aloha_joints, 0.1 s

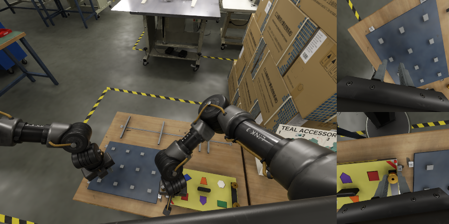R joints 65 -6 -130 105 -59 -33 -151, 254 -40 47, -1 0 -100, 15 99 -1, 25. L joints 73 37 -118 117 -60 -29 20, 355 255 110, 0 0 -100, 57 -82 0, 32. Torso joints 935. Base. Head -6 52. Camera 125 -7 816, 62 -6 -78, -10 -100 0
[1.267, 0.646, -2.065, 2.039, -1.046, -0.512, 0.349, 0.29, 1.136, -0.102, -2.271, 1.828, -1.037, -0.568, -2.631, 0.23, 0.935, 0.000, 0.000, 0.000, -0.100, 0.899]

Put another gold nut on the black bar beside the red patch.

[1.268, 0.645, -2.065, 2.038, -1.047, -0.511, 0.349, 0.29, 1.133, -0.100, -2.274, 1.823, -1.031, -0.570, -2.641, 0.17, 0.935, 0.000, 0.000, 0.000, -0.099, 0.900]
